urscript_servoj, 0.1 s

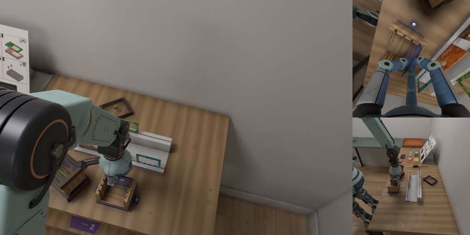R joints -1 25 118 1 30 -3, 410 7 896, -1 1 -100, 100 5 -1, 0, tips 0 -8 145, 5 4 145, -5 4 145. Torso joints 285. Base. Camera 97 -197 1701, 59 9 -80, 28 -95 10
servoj([-0.0127, 0.4294, 2.0652, 0.0108, 0.5296, -0.0491])
rq_move(255)
set_thumb([0.000, -0.008, 0.145])
set_index([0.005, 0.004, 0.145])
set_middle([-0.005, 0.004, 0.145])
set_torso([0.285])
set_base([0.000, 0.000, 0.0000])

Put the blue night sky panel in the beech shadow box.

servoj([-0.0118, 0.4390, 2.0691, 0.0117, 0.5151, -0.0510])
rq_move(205)
set_thumb([0.000, 0.014, 0.130])
set_index([-0.023, -0.013, 0.121])
set_middle([0.023, -0.013, 0.120])
set_base([0.000, 0.000, 0.0001])
